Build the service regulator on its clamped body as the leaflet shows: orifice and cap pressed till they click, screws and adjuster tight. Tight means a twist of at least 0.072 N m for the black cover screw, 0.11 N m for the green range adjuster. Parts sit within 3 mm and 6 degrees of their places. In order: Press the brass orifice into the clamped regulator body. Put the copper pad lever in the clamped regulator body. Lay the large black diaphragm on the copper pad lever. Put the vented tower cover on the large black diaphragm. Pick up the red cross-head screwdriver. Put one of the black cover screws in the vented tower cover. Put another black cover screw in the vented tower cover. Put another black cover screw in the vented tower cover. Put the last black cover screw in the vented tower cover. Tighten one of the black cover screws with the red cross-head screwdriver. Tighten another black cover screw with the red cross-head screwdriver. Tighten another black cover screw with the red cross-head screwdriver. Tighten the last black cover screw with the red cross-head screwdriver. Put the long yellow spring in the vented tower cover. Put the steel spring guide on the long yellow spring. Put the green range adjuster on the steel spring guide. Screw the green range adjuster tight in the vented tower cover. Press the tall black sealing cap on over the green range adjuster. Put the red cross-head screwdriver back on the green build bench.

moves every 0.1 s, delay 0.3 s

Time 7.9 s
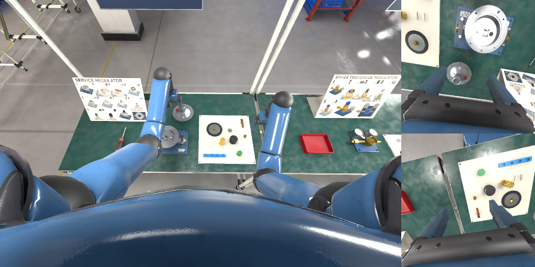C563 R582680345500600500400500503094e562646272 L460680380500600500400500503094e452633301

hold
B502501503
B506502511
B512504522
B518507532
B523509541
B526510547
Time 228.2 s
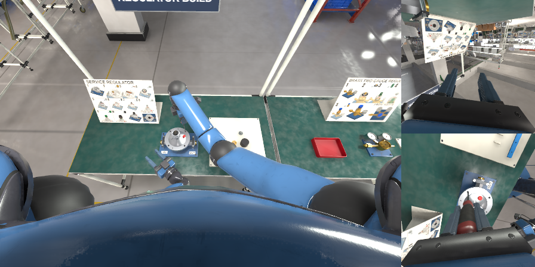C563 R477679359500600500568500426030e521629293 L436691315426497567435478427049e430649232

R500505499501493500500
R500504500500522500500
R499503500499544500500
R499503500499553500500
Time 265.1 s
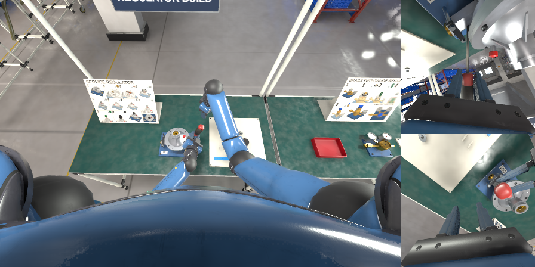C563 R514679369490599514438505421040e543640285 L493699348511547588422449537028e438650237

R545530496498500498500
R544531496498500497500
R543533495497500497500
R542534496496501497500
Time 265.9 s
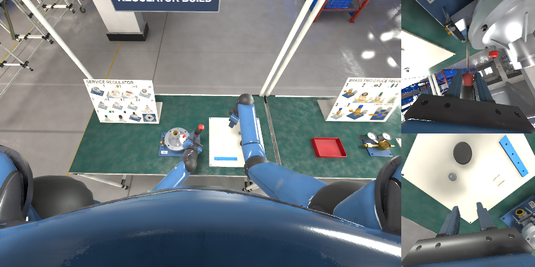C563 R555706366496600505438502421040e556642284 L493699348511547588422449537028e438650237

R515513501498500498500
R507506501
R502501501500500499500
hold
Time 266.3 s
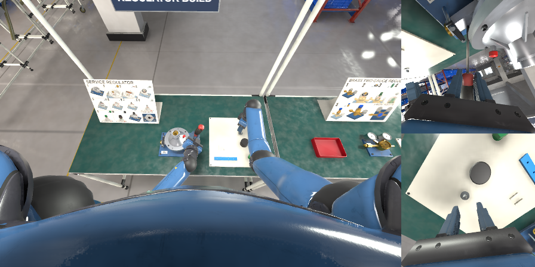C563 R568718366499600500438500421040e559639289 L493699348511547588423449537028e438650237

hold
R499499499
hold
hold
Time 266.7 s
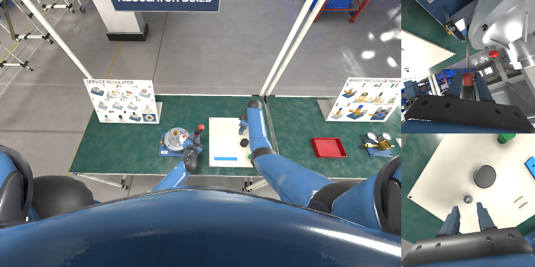C563 R569719366500600500438500421040e560638290 L493699348511547588422449537028e438650237

hold
R500510500500500500494
R500520499
R500523499
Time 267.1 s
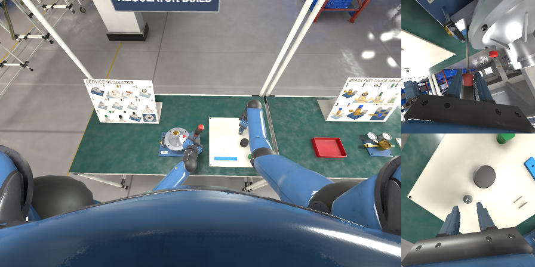C563 R569719366500600500438500421040e560638290 L493699348511547588422449537028e438650237

R500521500
R500516500
R500510501
R499505500
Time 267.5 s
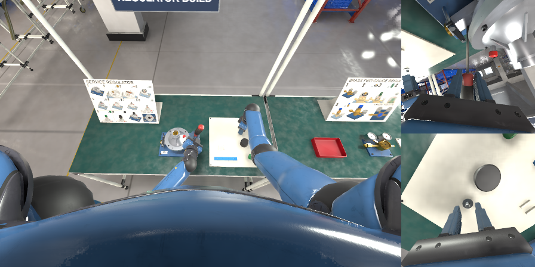C563 R569728366500600500438500421034e560636294 L493699348511547588422449537028e438650237

hold
hold
hold
R500500500500500500466
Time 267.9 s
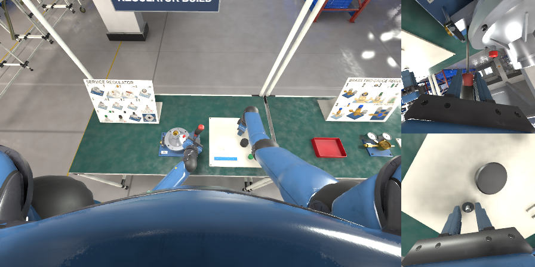C563 R569731366500600500438500421034e561634296 L493699348511547588423449537028e438650237

hold
hold
hold
hold
hold
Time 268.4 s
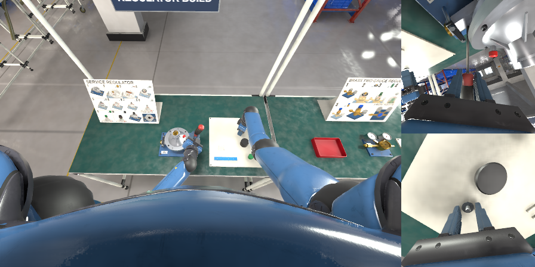C563 R569731366500600500438500421024e561634297 L493699348511547588423449537028e438650237

hold
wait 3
R499487500
R497474500501500501500
R487464501502499503500
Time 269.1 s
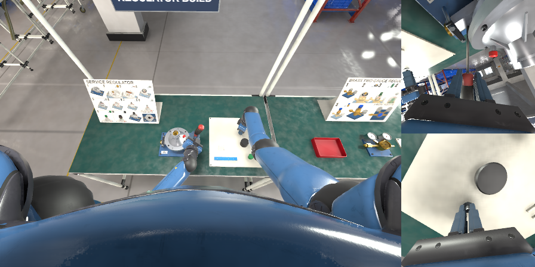C563 R569731366500600500438500421010e561634297 L493699348511547588423449537028e438650237

R477458503502498504500
R469458504501494503500
R463462504501491503500
R459466505501490503500
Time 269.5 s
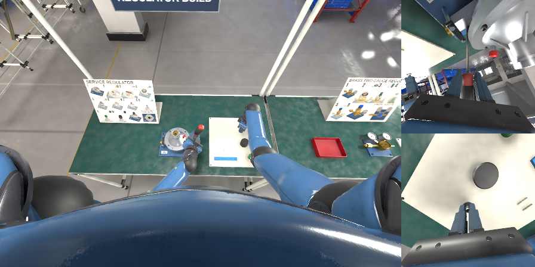C563 R565719367497600502439500421010e558640288 L493699348510547588423449537028e438650237

R458469505501491502500
R456470504501491502500
R455472502502491502500
R455474501502492501500
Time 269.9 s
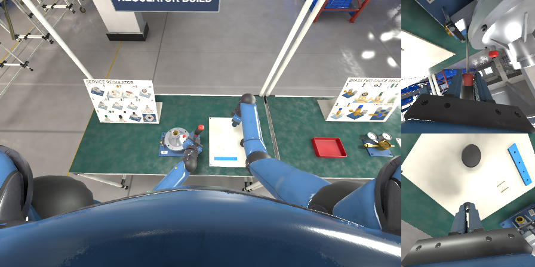C563 R549703369493600504450499414010e553640287 L493699348511547588423449537028e438650237

R454475500501492501500
R453477498501491501500
R452479496501491501500
R452481494501491500500
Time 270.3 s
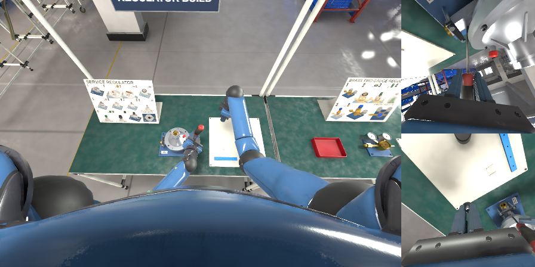C563 R529691370491599505461501408010e546639288 L493699348510547588423449537028e438650237

R452483492501490500500
R452486488501490500500
R452489484500489499500
R453493481500488498500
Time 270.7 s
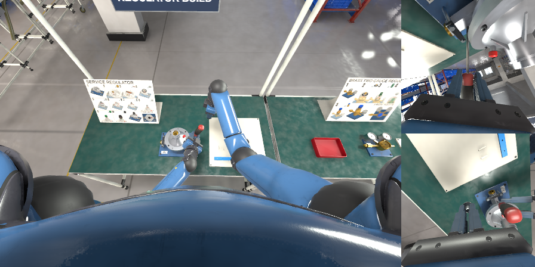C563 R508682368490599505475503403010e538637290 L493699348510547588423449537028e438650237

R454498478500488498500
R456504475500487497500
R459508473500486496500
R464512476499488496500
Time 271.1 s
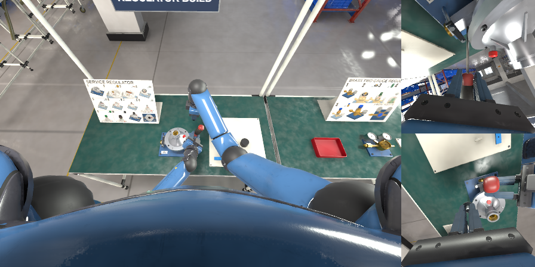C563 R487678361491600504492504400010e528635289 L493699348511547588423449537028e438650237

R470514481498491496500
R480514488498496497500
R488511494499499498500
R494506497
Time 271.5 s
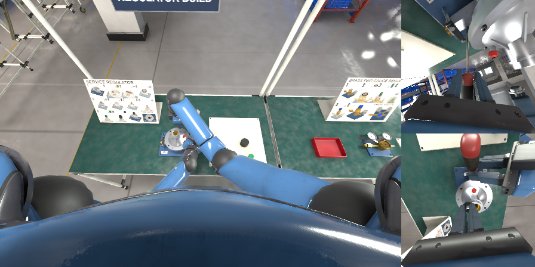C563 R470682350497600502511502401010e520633287 L493699348511547588423449537028e438650237

hold
hold
hold
hold
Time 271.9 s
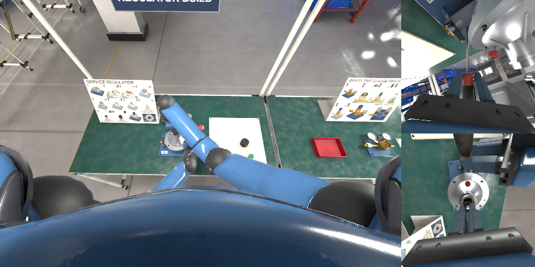C563 R465686347500600500514500401010e517631286 L493699348511547588423449537028e438650237

R500505500
R500510500
R500511500
R500510500
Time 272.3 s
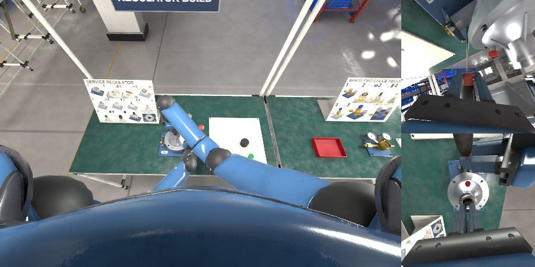C563 R465687348500600500514500401010e517632287 L493699348511547588423449537028e438650237

R500510500
R500509500
R500505500
hold
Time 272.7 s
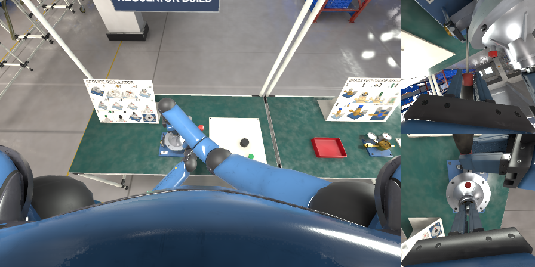C563 R465692348500600500514500401010e517632286 L493699348510547588423449537028e438650237

hold
hold
R499499500500500500536
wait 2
R500500499
hold
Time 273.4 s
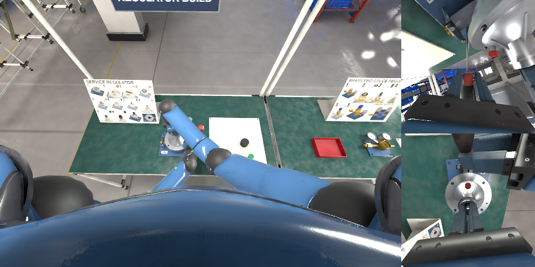C563 R465693348500600500514500401010e517631287 L493699348510547588423449537028e438650237

R500500500
hold
hold
hold
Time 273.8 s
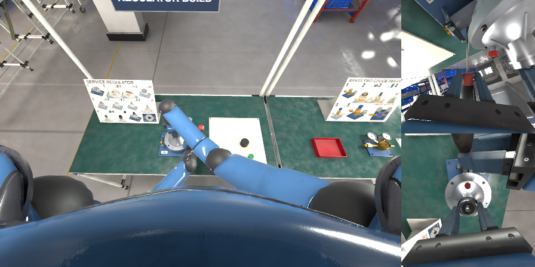C563 R465693347500600500514500401046e517632286 L493699348510547588423449537028e438650237

hold
R500487500
R502473501502500500500
R511463503505500501500
R522459504506500503500
R534464506506501503500
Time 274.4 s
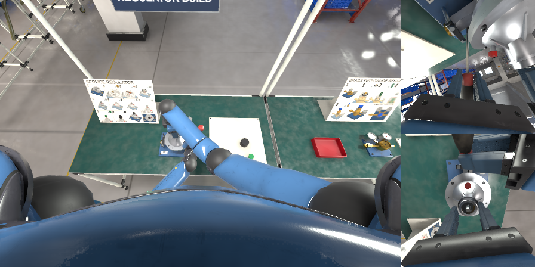C563 R465689348499600501514501401046e518632286 L493699348511547588423449537028e438650237

R543472507506502502500
R549481506505502501500
R551488505503501501500
R552495502502501501500
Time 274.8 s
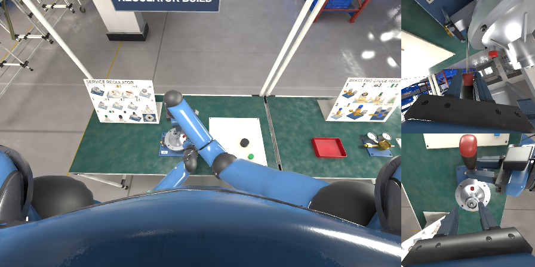C563 R477673350496599510513511401046e527638282 L493699348511547588423449537028e438650237

R553501499502502501500
R553506496
R552510494
R550514492500501499500
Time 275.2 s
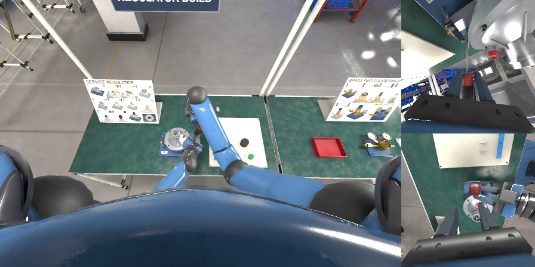C563 R500669351493599516510516402046e538644276 L493699348510547588423448537028e438650237

R548518489500502499500
R547520487499502499500
R546522486
R544525485498501499500
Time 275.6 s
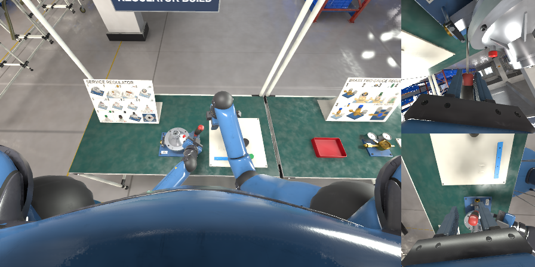C563 R525675347493598516508517402046e548648266 L493699348510547588423448537028e438650237

R543527484498501499500
R542528483498501499500
R540530482497502498500
R539531482497502498500
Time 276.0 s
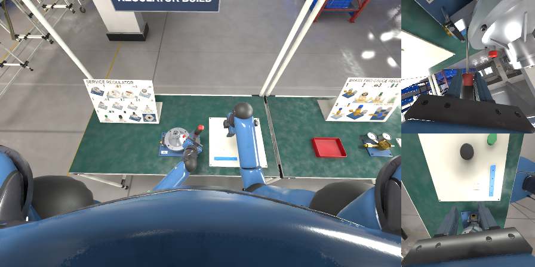C563 R543685341494599514507514401046e553650256 L493699348510547588423448537028e438650237

R538532483497501498500
R537534483496500498500
R536535484495500497500
R532534487495500497500
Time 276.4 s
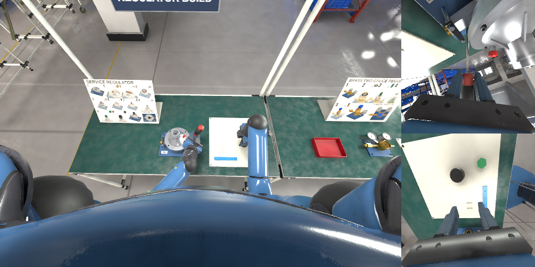C563 R561698333496599510505510401046e555651248 L493699348510547588423448537028e438650237

R527531490496500497500
R519523493497500498500
R512515496498500498500
R505507499
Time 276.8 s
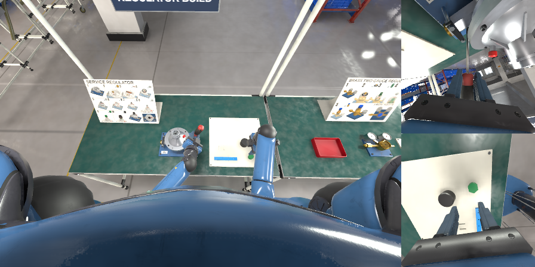C563 R576714327498600503505503400046e555651248 L493699348510547588423448537028e438650237

hold
hold
R500500499
R500500499
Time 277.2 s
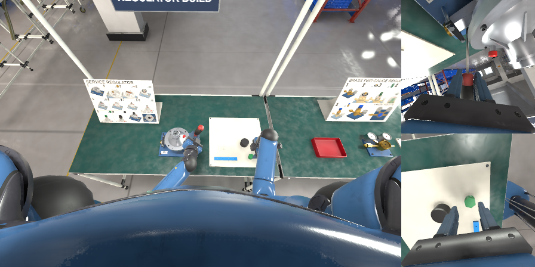C563 R580720325500600500505500400046e556651249 L493699348510547588423448537028e438650237

hold
hold
R499509498500498500500
R499519495500497500500
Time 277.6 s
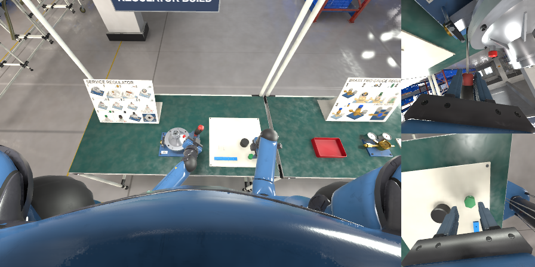C563 R580720325500600500505500400046e556651249 L493699348510547588423448537028e438650237

R499523496500498500500
R499521498500499500500
R499516500
R500511500
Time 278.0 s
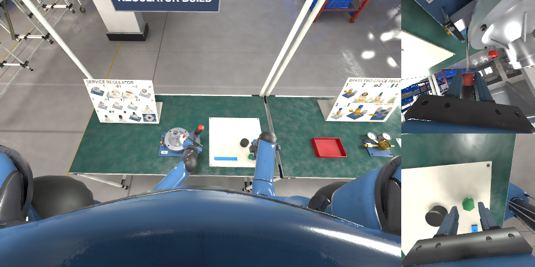C563 R580727324500600500508500400046e556651249 L493699348510547588423448537028e438650237

R500506500
hold
hold
hold
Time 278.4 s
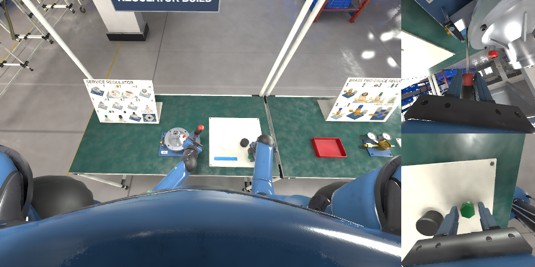C563 R580732323500600500508500400046e556651250 L493699348510547588423448537028e438650237

R500499500500500500460
R500499500500500500460
R500500500500500500460
hold
R499499500500500500468
hold
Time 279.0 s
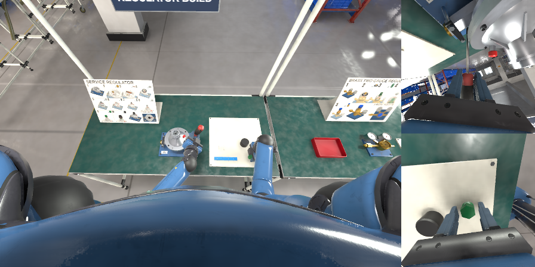C563 R580732324500600500508500400032e556651250 L493699348510547588423448537028e438650237

hold
R500500500
hold
hold
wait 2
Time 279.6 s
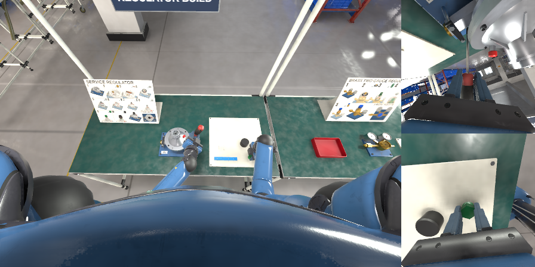C563 R580732324500600500508500400029e556651250 L493699348510547588423448537028e438650237

R499486500501500500500
R498471501503500501500
R492459503506500502500
R484452506508498502500
R476452507508491501500
R471454509508484500500
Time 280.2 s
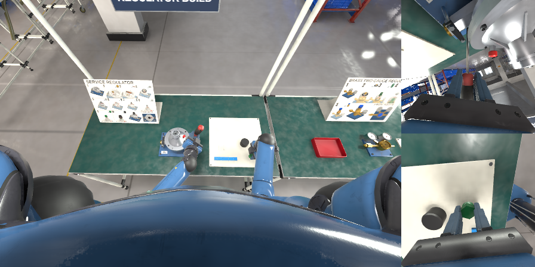C563 R578721324499600505508505400029e555651246 L493699348510547588423448537026e438650237

R467457511508480499500
R463460511507478498500
R460462511506477497500
R458464512506477497500
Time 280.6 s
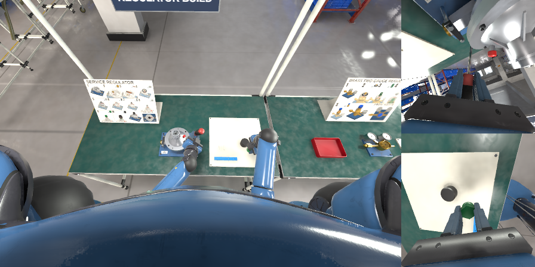C563 R569702328497599516525516404029e554651240 L493699348510546588423448537026e438650237

R456467512505478497500
R454471512504478496500
R452473512503478495500
R450476511503479495500
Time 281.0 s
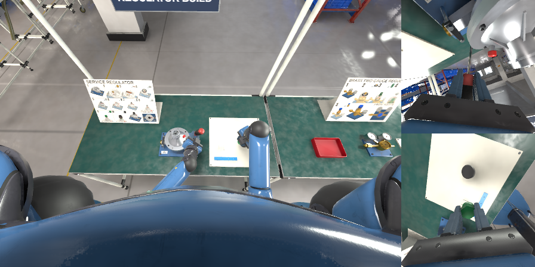C563 R551686333496597524556522420029e554651243 L493699348510547588423448537026e438650237

R449479511502479495500
R449482510501479495500
R447485509500478495500
R447488509500478494500
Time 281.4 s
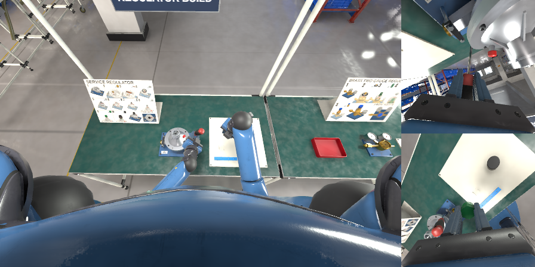C563 R530675338495596527580520444029e551651253 L493699348510547588423448537026e438650237

R446492509499477494500
R446496508498476494500
R447500507496475494500
R447505506495474494500
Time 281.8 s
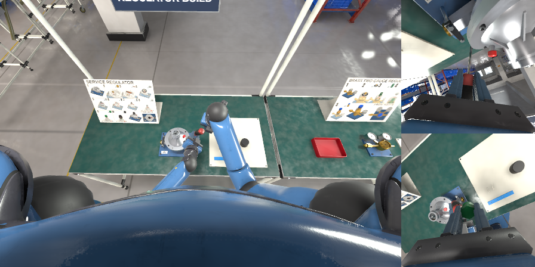C563 R506669343496597526596511474029e541647266 L493699348510547588423448537026e438650237

R448511506494472494500
R451517505493470494500
R459523503492475496500
R470527502491483498500
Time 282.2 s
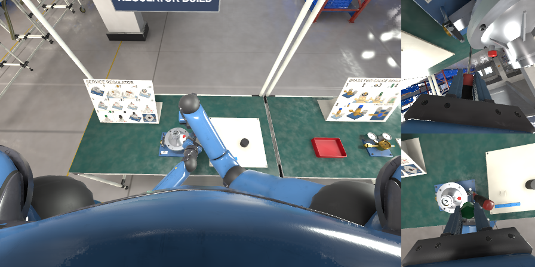C563 R483670346497598517599501512029e527640278 L493699348510547588423448537026e438650237

R483524500492491499500
R493518500495497499500
R499510500498500500500
hold
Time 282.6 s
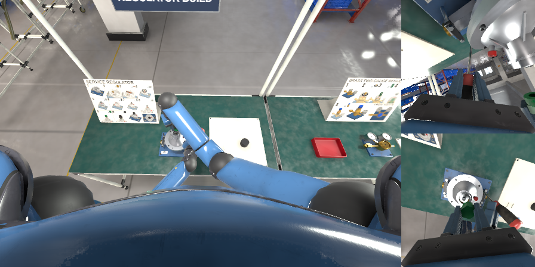C563 R467681347500600503590499544029e518632286 L493699348510547588423448537026e438650237

hold
hold
hold
hold
